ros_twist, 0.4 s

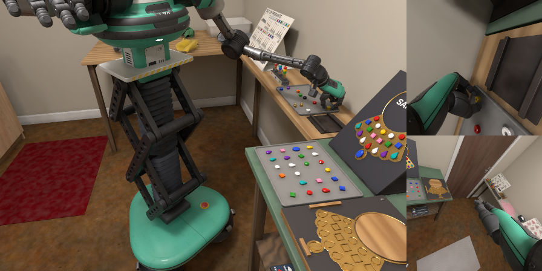R 342 -378 1263, 0 0 -100, 100 0 0, 30, tips 55 104 74, 27 143 97, 5 153 102, -18 145 97, -40 123 85. L 448 518 819, -21 38 -90, -88 -47 1, 8, tips 15 -31 125, 15 -64 126, 6 -44 74, -10 -40 66, -21 -39 60. Base. Camera 799 -507 1334, -62 57 -55, 70 72 -4

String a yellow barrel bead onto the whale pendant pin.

right_twist: {linear: {x: 0.000, y: 0.000, z: 0.000}, angular: {x: 0.00, y: 0.00, z: 0.00}}
right_gripper: {position: 0.029}
right_thumb: {thumb_x: 0.000, thumb_y: 0.000, thumb_z: 0.000}
right_index: {index_x: 0.000, index_y: 0.000, index_z: 0.000}
right_middle: {middle_x: 0.000, middle_y: 0.000, middle_z: 0.000}
right_ring: {ring_x: 0.000, ring_y: 0.000, ring_z: 0.000}
right_little: {little_x: 0.000, little_y: 0.000, little_z: 0.000}
left_twist: {linear: {x: -0.001, y: 0.001, z: 0.000}, angular: {x: 0.00, y: 0.00, z: -0.01}}
left_gripper: {position: 0.000}
left_thumb: {thumb_x: 0.000, thumb_y: -0.010, thumb_z: -0.002}
left_index: {index_x: 0.002, index_y: 0.012, index_z: -0.002}
left_middle: {middle_x: 0.000, middle_y: 0.000, middle_z: -0.003}
left_ring: {ring_x: 0.000, ring_y: 0.000, ring_z: -0.003}
left_little: {little_x: 0.000, little_y: 0.000, little_z: 0.000}
cmd_vel: {linear: {x: 0.000, y: 0.000}, angular: {z: 0.000}}
